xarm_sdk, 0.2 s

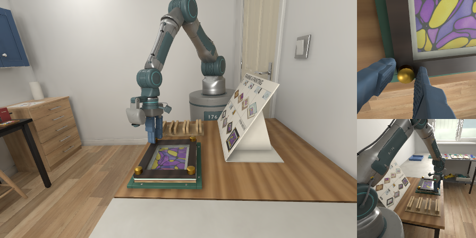R 566 -298 51, 13 -5 -99, 93 -35 14, 33. Base. Camera 1190 -93 352, -94 -13 -32, -11 99 -8
arm.set_servo_cartesian([565.8, -297.6, 50.7, 172.2, 0.2, 69.0])
arm.set_gripper_position(316)
base.move(0.0, 0.0, 0.0)

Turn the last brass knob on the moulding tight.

arm.set_servo_cartesian([564.5, -290.9, 50.1, 172.3, 0.1, 94.5])
arm.set_gripper_position(268)
base.move(0.2, 0.0, 0.0)
